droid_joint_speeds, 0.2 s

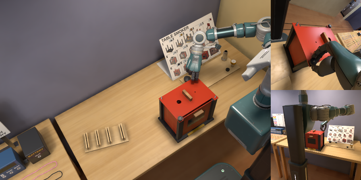R joints 97 38 -106 91 133 -72 -87, 473 -53 250, 0 0 -100, -63 77 0, 15, tips 12 33 124, 24 63 126, 6 62 124, -10 43 56, -22 42 51. Torso joints 787. Base. Camera -212 666 1477, 53 -26 -81, -54 -84 -9

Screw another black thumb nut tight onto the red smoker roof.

[0.00, 0.09, 0.00, 0.09, -0.01, 0.15, 0.21, 0.99, 0.000, 0.000, 0.000, 0.000, -0.006, -0.002, 0.000, 0.000, 0.000, 0.000, 0.000, 0.000, 0.000, 0.000, 0.000, 0.000, 0.000, 0.000, 0.00]
